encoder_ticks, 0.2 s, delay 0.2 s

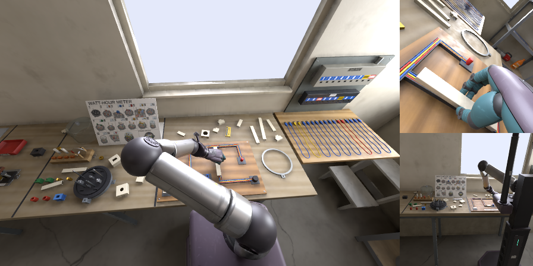R joints -61 66 -44 108 0 41 119, 431 18 902, 0 -18 -98, 0 -98 18, 18, tips 15 31 124, 23 64 125, 6 64 125, -10 43 56, -22 41 51. Torso joints 793. Base. Head -4 51. Camera 18 150 1673, 63 -5 -77, -7 -100 0
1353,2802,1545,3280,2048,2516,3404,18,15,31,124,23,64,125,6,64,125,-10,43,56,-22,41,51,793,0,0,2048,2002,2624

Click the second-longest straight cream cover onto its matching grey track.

1364,2825,1559,3259,2047,2530,3396,4,16,51,117,22,55,122,5,52,121,-10,43,56,-21,41,52,793,0,0,2048,2002,2624
